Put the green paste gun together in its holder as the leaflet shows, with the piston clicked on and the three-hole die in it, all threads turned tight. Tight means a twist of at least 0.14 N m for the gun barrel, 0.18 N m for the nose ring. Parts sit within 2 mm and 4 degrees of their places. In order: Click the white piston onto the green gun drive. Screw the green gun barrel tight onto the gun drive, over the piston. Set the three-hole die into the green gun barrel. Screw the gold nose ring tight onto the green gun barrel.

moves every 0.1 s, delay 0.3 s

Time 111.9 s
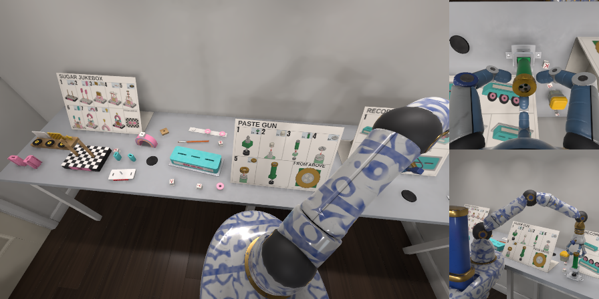C553 R653651347500600500419500559045t500469633i526515632m474515632e585564311

R500501500500505500500t500505500i496498500m504498500
R500501500500510500500t500505500i496498500m504498500
R500500500500517500500t500504500i501500500m500501500
R500501500500531500500t500500499i498499499m503498499
R500501499499544500500t500504497i491495495m509494495
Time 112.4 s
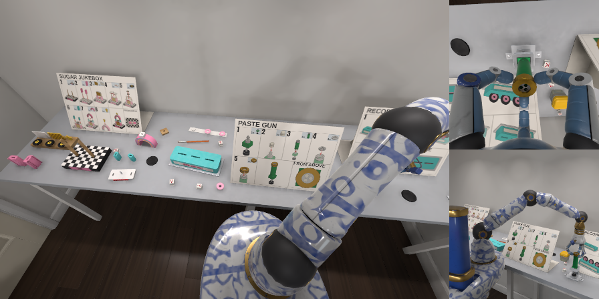C553 R653652347500600500423500564036t500474633i522513632m477513633e585564311

R499501500499552500500t500508495i485492491m514490491e493505512
R500500500499553500500t500510494i484492490m515490490
R500500499500553500500i486493492m514491491
R500500499500553500500
R500499499499553500500t500509495
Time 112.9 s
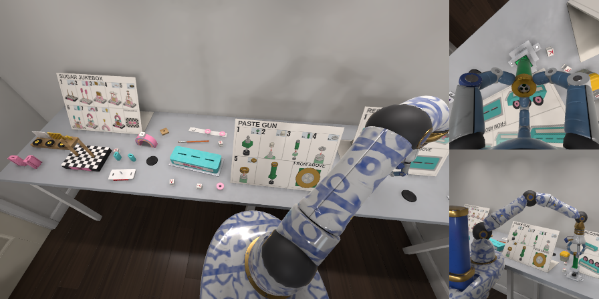C553 R653652347500600500481500598032t500475632i521511631m479512632e582566315

R500500500499552500500
R500500499500553500500e495506511
R500500499500553500500
R500500499499553500500
R500500499499553500500
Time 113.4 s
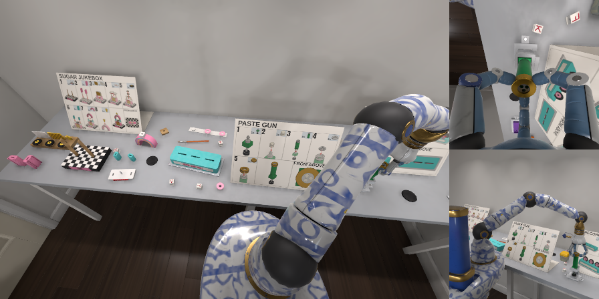C553 R653652347500600500569500573032t500476632i520511631m479512632e580568320

R500500500500553500500
R501500500500552500500
R500500499500543500500
R500500499499535500500i486495492e496507507
R500500499499530500500
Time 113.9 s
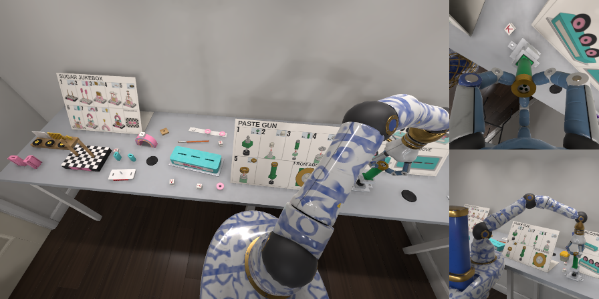C553 R653652347500600500599500486032t500476632i521511631m480512632e578571324

R500500500500529500500
R500500500500529500500
R500500499500529500500
R500500499499529500500
R500500499500529500500
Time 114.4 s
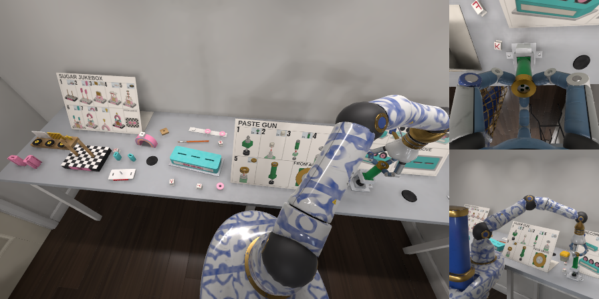C553 R653652347500600500572500431032t500476631i520511631m480512632e576574327

R500500500500528500500m512490491
R500500500500529500500
R500500500499529500500e497507506
R500500499499528500500i483498492m512488491
R501500499500522500500
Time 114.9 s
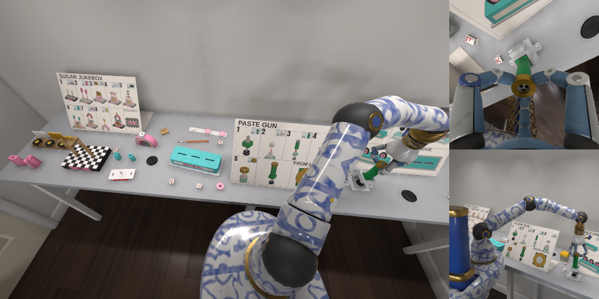C553 R653652347500600500529500404032t500476631i522509631m480513631e576576328

R500500499500515500500
R500500500500493500500i482501492m510486491
hold
hold
Ri484501493
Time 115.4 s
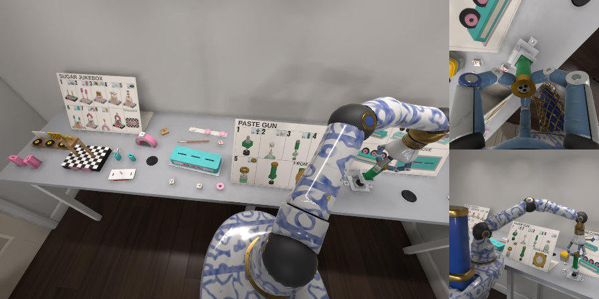C553 R653652347500600500494500400031t500476631i522507631m481515631e575577330

hold
R499499499500503500500
R499500499500507500500
R499500499500508500500t500509496i484502494m512485491
hold
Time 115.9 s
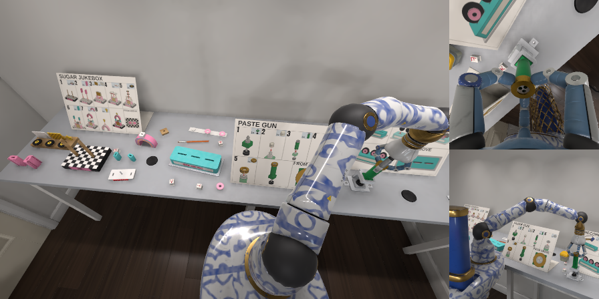C553 R653652347500600500503500400031t500476631i520509631m479513632e575577329

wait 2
R500499500t500505498i493498497m507493496
Rt500500499i500499500m501500500
R500498500t500499500i501500500m499500500
R500496500t500499500i501501500m499500500
R500488500500501500500t500498499i501501499m498500499
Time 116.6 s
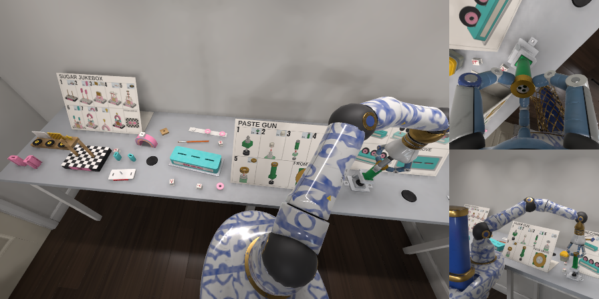C553 R653652347500600500497500400032t500475632i518513631m479513632e575577329

R500478500t500498499i502501499m498501499
R500467501t500493503i509505504m492504504
R500462501t500491508i514507511m490505509
R500466500t500487513i514507513m490505511
R501473499i510504509m492504509
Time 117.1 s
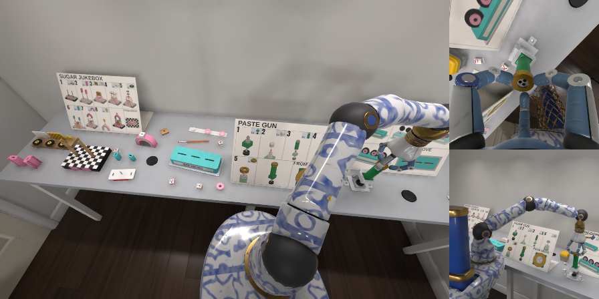C553 R653646347500600500496500400038t500471631i521514631m477515632e575574328

R501485500
hold
hold
R499500500
hold
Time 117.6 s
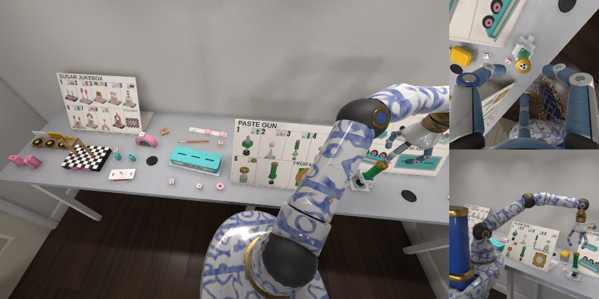C553 R653632347500600500495500400069t500458646i537522645m463521645e575570325

hold
hold
hold
hold
hold
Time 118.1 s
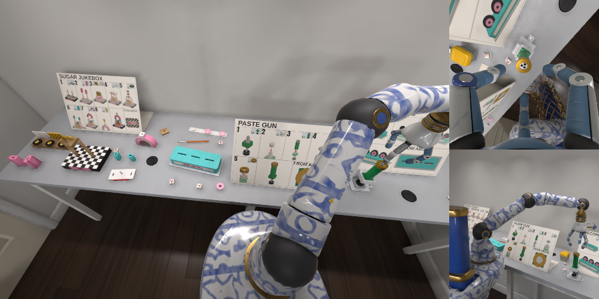C553 R653632347500600500496500400070t500457645i537522645m463522645e575570325

hold
hold
hold
hold
hold
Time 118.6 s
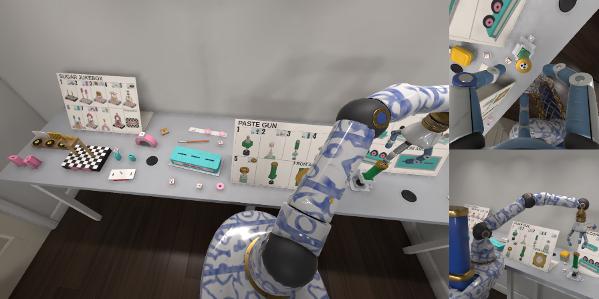C553 R653632347500600500496500400070t500457645i537522645m463522645e575570325

done
